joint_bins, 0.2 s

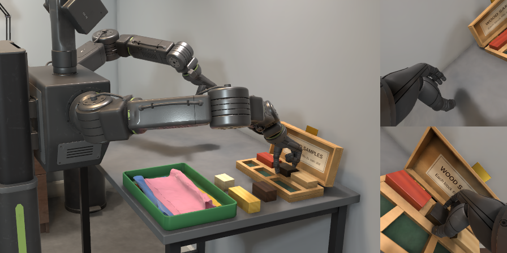R joints 104 43 -118 90 -114 48 -119, 636 -218 839, 2 -1 -100, 100 0 2, 30, tips 12 9 105, 12 67 105, 5 36 59, -8 34 52, -18 33 46. L joints 111 40 -102 106 71 -70 68, 562 121 953, 0 0 -100, -100 5 0, 47, tips 13 -10 104, 18 -69 105, 3 -69 105, -11 -69 102, -24 -71 92. Torso joints 595. Base. Camera -332 -1399 1412, 46 84 -29, 88 -47 2

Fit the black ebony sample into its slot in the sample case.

128 128 128 128 128 128 128 99 128 128 128 128 129 128 128 128 128 128 128 129 128 128 128 128 128 128 128 128 128 128 149 128 128 128 128 128 128 128 128 128 128 128 128 128 128 128 128 128 128 128
